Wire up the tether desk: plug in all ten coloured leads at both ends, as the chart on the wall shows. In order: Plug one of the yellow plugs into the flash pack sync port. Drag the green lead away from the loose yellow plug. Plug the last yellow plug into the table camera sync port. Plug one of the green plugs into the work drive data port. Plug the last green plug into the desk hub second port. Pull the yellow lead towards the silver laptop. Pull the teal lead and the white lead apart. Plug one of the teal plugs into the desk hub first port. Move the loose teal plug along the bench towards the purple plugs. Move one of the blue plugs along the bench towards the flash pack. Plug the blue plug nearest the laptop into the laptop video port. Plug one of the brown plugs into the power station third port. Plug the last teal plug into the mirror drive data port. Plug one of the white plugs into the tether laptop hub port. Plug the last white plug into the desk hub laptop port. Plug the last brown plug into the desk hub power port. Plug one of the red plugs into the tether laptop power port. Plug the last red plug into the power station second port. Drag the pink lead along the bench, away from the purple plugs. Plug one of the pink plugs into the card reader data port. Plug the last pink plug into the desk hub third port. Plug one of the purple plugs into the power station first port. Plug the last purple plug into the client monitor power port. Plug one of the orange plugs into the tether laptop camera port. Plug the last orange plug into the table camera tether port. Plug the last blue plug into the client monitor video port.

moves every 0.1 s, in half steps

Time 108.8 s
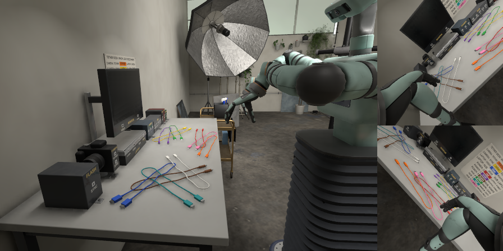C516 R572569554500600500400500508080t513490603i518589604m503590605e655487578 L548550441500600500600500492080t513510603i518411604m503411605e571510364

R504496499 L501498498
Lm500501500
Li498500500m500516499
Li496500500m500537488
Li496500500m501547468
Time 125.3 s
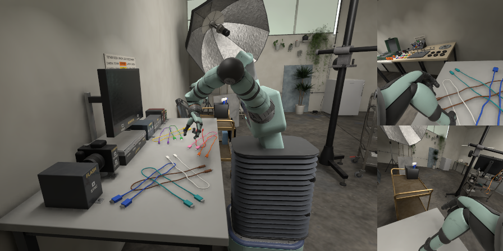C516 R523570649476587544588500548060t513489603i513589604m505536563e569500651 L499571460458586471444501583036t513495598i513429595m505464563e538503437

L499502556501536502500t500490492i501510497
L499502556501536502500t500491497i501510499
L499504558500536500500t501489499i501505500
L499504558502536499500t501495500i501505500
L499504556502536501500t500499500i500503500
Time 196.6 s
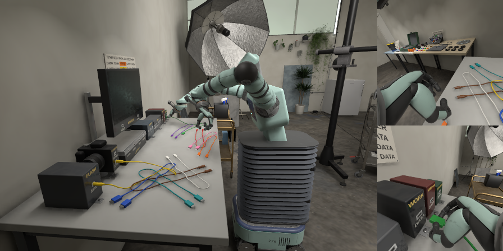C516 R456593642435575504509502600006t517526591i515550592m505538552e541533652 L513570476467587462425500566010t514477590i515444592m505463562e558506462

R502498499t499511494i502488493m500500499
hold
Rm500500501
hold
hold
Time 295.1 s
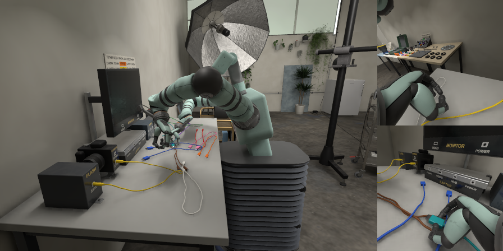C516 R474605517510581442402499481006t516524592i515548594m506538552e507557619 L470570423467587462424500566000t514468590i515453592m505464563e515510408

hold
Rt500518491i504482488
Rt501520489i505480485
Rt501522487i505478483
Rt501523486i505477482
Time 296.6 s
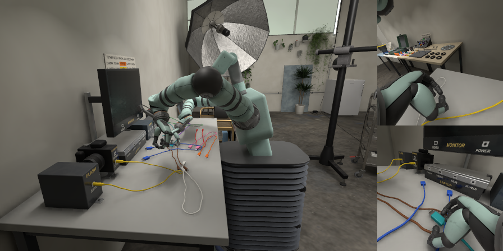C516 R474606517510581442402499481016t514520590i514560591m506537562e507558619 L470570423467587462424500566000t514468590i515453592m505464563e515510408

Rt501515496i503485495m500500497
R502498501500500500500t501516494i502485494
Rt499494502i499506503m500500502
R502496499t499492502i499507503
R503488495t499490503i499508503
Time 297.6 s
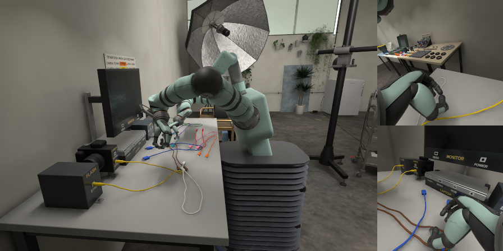C516 R473594515511581442402499481017t514518591i514559592m506537562e505550617 L470570423467587462424500566000t514468590i515453592m505464563e515510408

R496478501
R499488502t500501500
R502494501
R502494499
hold
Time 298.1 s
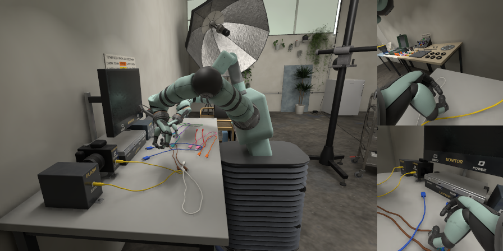C516 R472592515511581442402500481015t514520591i514559592m506537562e505548617 L470570423467587462424500566000t514468590i515453592m505464563e515510408

hold
R502498501
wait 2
R502476501500506500500 Lt500503500i499496500
R501456502500512500500 Lt500509501i499491500
R500452500502522499500 Lt499513501i498487500
R500454500502532499500 Li499490500
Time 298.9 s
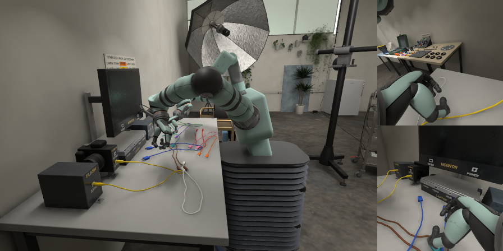C516 R472585515505581442400500491015t514520591i514559592m506537562e504543616 L470570423467587462424500566009t514476591i514445592m505464563e515510408

R500462500500536500500 Lt500506500
R501468502502536499500 Lt500502499
R501472504502536501500
R502474506502536501500
R503476510502536499500
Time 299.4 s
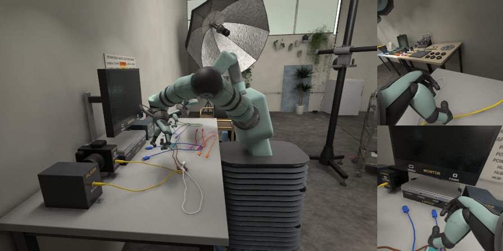C516 R470577516485582444403500526015t514520591i514559592m506537562e501534608 L470571423467587462424500566017t514481590i514439592m505464563e515510408

R506480513502536499500
R506482515502536499500e497456468
R507486517502536499500e503444464
R507488519502536499500e507436463
R508488521504536499500e512436460
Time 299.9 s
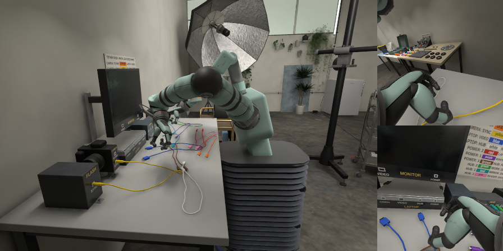C516 R471573520467582453418500557015t514520591i514559592m506537562e501520598 L470570423467587462424500566017t514481590i514439592m505464563e515510408

R506490523504536499500e512446461
R506492521502536499500
R506494521501536498500
R508494521501536498500
R508496523502536499500
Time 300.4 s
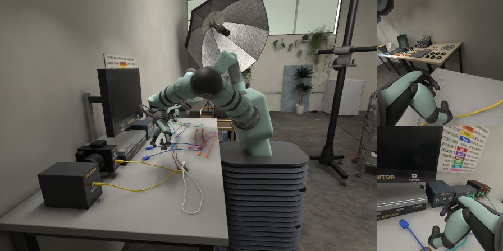C516 R472572526455583468443500582015t514520591i514559591m506537562e503510589 L470571423467587462424500566017t514481590i514439592m505464563e515510408

R508496523502536499500
R508496521501536498500
R508496521501536498500
R506496521500536500500
R506498521500536500500
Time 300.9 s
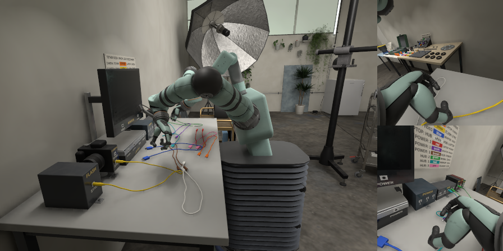C516 R473571533447584486474500597015t514520591i514559591m506537562e503508583 L470571423467587462424500566017t514481590i514439592m505464563e515510408

R508498523501536498500e501494481
R508496521501536498500e504490482
R506496521500536500500
R506498521500536500500
R506498523499536498500
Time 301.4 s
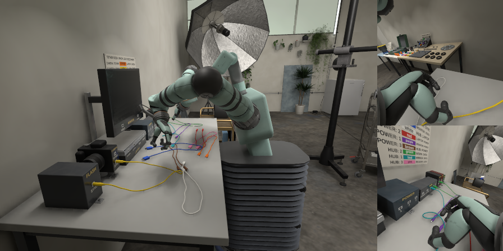C516 R474571539447585505509500600015t514520591i514559592m506537562e504506578 L470571423467587462424500566017t514481590i514439592m505464563e515510408

R506496523499536498500
R506496521499536498500
R506498521499534498500
R504498524500536500500e501498496
R504496524500536500500
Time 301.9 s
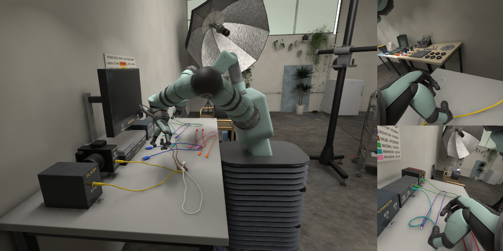C516 R476571545453585522543500590015t514520591i514559592m506537562e504507578 L470571423467587462424500566017t514481590i514439592m505464563e515510408

R506496521499536498500
R506498521499536498500 L502498506
R504498524500534500500e501500502 L498500523500502500500
R505498526500534500500e499502504 L496502547498506501500
R506496529498536499500e500500508 L493506572497510503500
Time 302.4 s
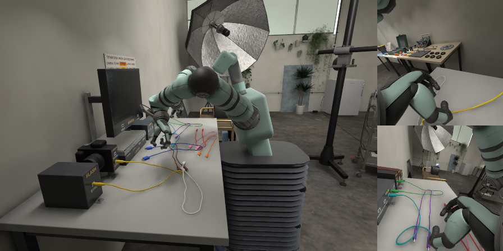C516 R477571552464586536571500571015t514520591i514559591m506537562e503507579 L469571428466586462426500567017t514482590i514439592m505464563e511510411

R506496536498536499500e502498514 L490510592497512503500e443494565
R510496551500532500500 L488510601499514502500
R514496569500528500500 L488510603499514502500
R517496587500518500500 L488512603499514502500
R520498598 L488512601499516504500
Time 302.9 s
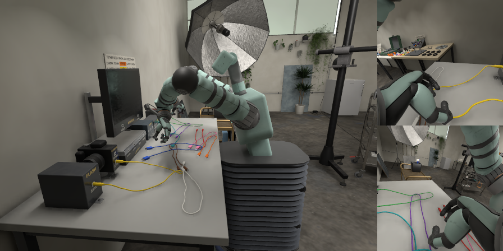C516 R480571568476587544587500549015t514520591i514559592m506537562e506506592 L465575455459584464435501576017t514482590i514439592m505464563e496510431

R522496604 L488510601499516504500
R522496604 L488512601499516504500e468508596
R522496604 L488512601499514504500
R522496604 L488510601499514504500
R521496602e553502566 L487510599499516504500
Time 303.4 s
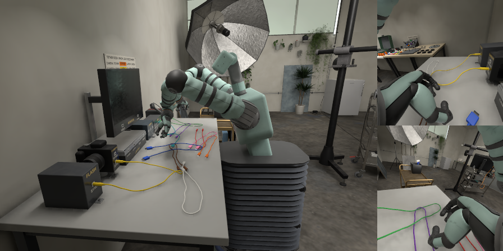C516 R486571597476587543588500548015t514520591i514559591m506537562e520504614 L461579484452582468446501584017t514482590i514439592m505464563e489512457

R521494602e555508564 L485512599499516504500
R521494602e557508557 L485514599499516504500
R520494596 L484516595499516504500
R516496576 L477528585499516504500
R510494551 L471540568502514506500
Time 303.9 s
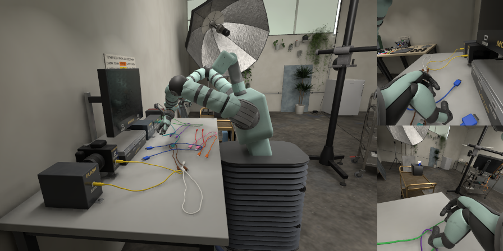C516 R491571624476587543588500548015t514520591i514559591m506537562e536505629 L457585511445580474458501591017t514482590i514439592m505464563e489519483

R504494524 L471544533501510504500
L478536502
L485522492
L494510493
R504496499500500500500 L497502497
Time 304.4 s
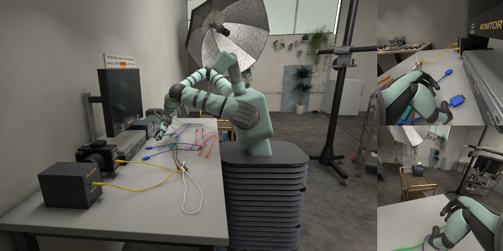C516 R491570627476587544588500548015t514520591i514559592m506537562e538506630 L451594515443579476462501593017t514482590i514439592m505464563e488527487

L499500498
R502496499
hold
hold
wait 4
R501496496 L501496496
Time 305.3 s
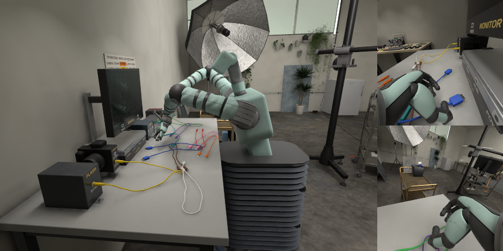C516 R491570627476587544588500548015t514520591i514559592m506537562e539506630 L451595515443579476462500593017t514482590i514439592m505464563e488528487

hold
hold
hold
L494506493501498502500
L485516490502496501500
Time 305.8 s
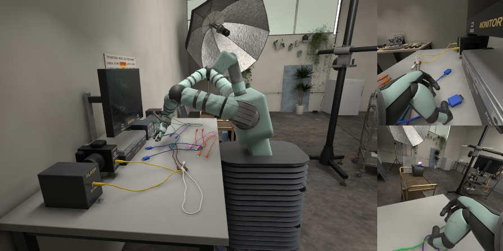C516 R491570627476587544588500548015t514520591i514559592m506537562e538506630 L449596514443578476461500592017t514482590i514439592m505464563e488528487

L477524485502496499500
L473528483500496500500
L475526484
L482520486
R503494497 L492518492
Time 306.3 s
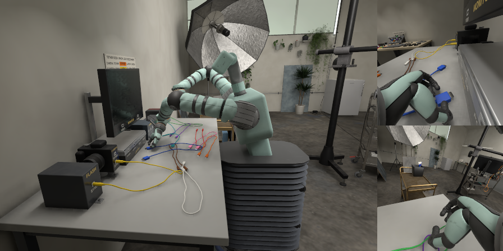C516 R491570627476587544588500548015t514520591i514559592m506537562e538506630 L443603510444579475459500591017t514482590i514439592m505464563e486535486

L499518496
L502512499
L502504499
hold
L503498497
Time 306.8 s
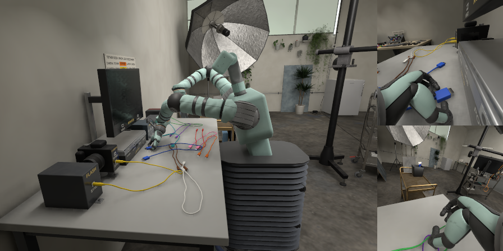C516 R491570627476587544588500548015t514520591i514559592m506537562e538505630 L442606511443579475459500591017t514482590i514439592m505464563e486538487

hold
hold
L501498498t500498500i500503500
Lt500495500i500505500
Lt501495500
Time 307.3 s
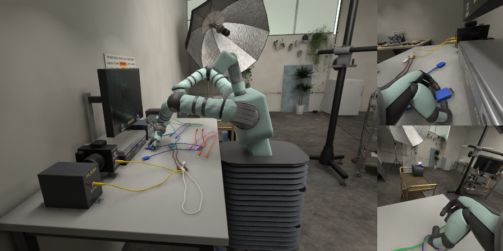C516 R491570627476587544588500548015t514520591i514559592m506537562e538505630 L443606511444579475459500591013t514479590i514443592m505464562e486538487

Li501505500
Li500505500
Lt500499500i500505500
Lt500497499i501505498
Lt501487494i503514492m500500498
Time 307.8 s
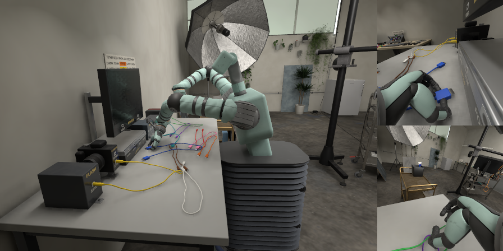C516 R491570627476587544588500548015t514520591i514559592m506537562e538505630 L443606511444579475459500591008t514477590i515447592m505464562e486538487

Lt503478488i505521486m500500497
Lt503476486i505523484
Lm500500497
Lt503476486m500500497
Lt503476485
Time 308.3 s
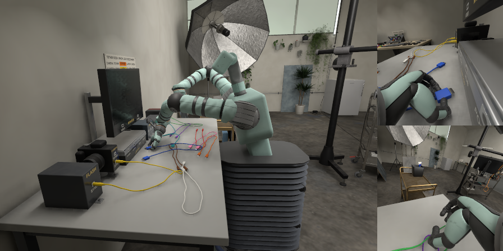C516 R491570627476587544588500548015t514520591i514559592m506537562e538505630 L443606511444579475459500591008t515476591i515447592m505464558e486538487

Lm500500497
hold
L503496497
L508486498500502500500m500500498
L515474500500504500500
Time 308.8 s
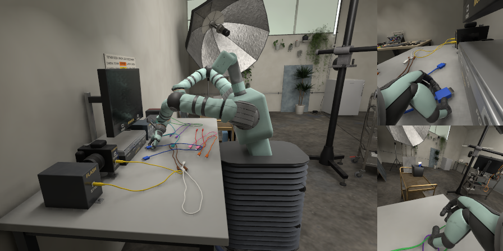C516 R491570627476587544588500548015t514520591i514559592m506537562e538505630 L443604511443579475460500592007t516475591i515447592m505464554e486537486

L523460502502506499500
R504496499 L532448504500508500500m500499499e504462484
L540430504500512500500
L547418504500516500500
L551412503499518502500
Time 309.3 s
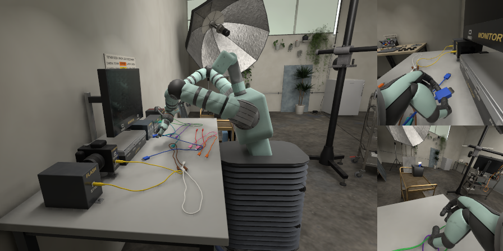C516 R491570627476587544588500548015t514520591i514559592m506537562e538505630 L454587512440578483472499596008t516475591i515447592m505463553e488522482

L550410501499518502500
L549410499499520502500
L549410497499522502500
L549410497499524502500e536436472
L548410495499526504500e539438467
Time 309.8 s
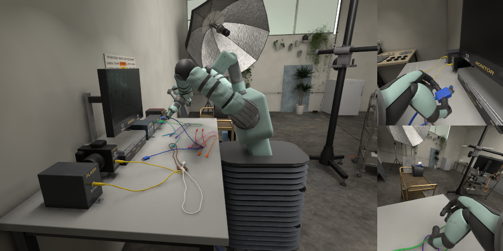C516 R491570627476587544588500548015t514520591i514559592m506537562e538505630 L467562513435576497494499600008t516475591i515447592m505463553e497501474

L545408490499526504500e545438461
L541408483499524504500e547442452
L534408472499526504500e549448437
L527408462499528504500e550456422
L516414450500526506500
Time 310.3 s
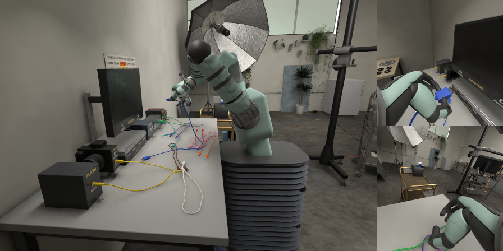C516 R491570627476587544588500548015t514520591i514559592m506537562e538505630 L476537506433573515521499598008t516475591i515447592m505463553e511485457

L505418441502526506500
L497424435501530504500e533508383
L490428432499532502500e520532381
L481436430499532502500e511552385
L475444432501532502500e509564394
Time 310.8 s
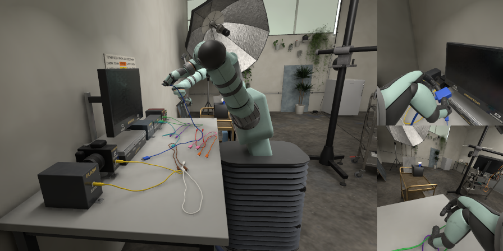C516 R491570627476587544588500548015t514520591i514559592m506537562e538506630 L473518489439571535550500587008t516475591i515447592m505463553e520490425

L472450433501532502500e512566406
L472454433501532502500e517564419
L475456438501530502500
L477462446501526502500
L480468458500522500500
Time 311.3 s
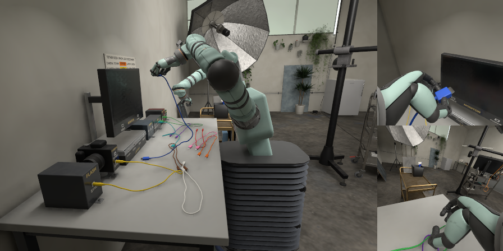C516 R491570627476587544588500548015t514520591i514559592m506537562e538505630 L465507473451570551572500569008t516475591i515447592m505463553e526505403

L485474467500518500500
L489480474501512502500
L493484483501508502500
L498490492
hold
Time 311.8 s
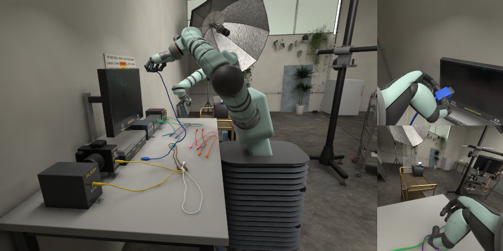C516 R491570627476587544588500548015t514520591i514559591m506537562e538505630 L462503468455570556578500563008t516475591i515447592m505463553e528509400

Lt500476485i505524483
hold
hold
L504496499
hold
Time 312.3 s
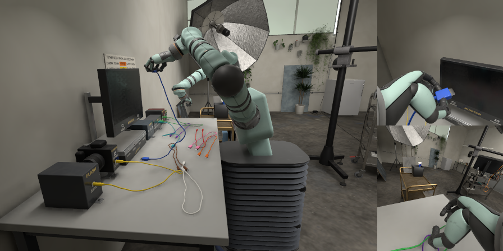C516 R491570627476587544588500548015t514520591i514559592m506537562e538505630 L463503468455570556578500563008t514475591i515447593m505463553e528509399

hold
hold
hold
hold
hold
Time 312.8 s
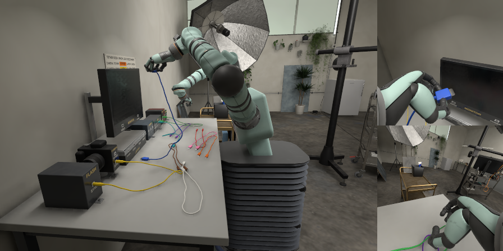C516 R491570627476587544588500548015t514520591i514559592m506537562e538505630 L463503468455570556578500563008t514475591i515447593m505463553e528509399

hold
hold
hold
L499500488498502501500
L493502473498504499500
